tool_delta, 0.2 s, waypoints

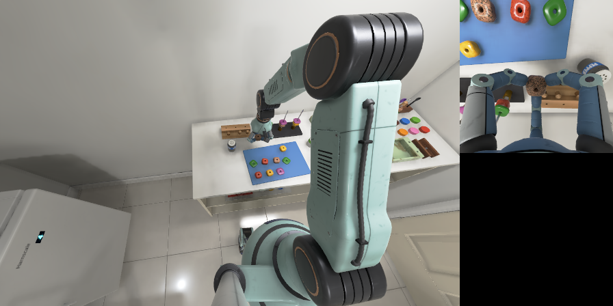R 141 644 448, 0 100 0, -92 0 38, 30, tips 0 -23 132, 20 11 132, -20 11 132. Base. Camera 731, 0 87 49, 100 0 0

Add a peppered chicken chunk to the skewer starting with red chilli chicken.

R461492467500500500485t500502499i497498498m503498498
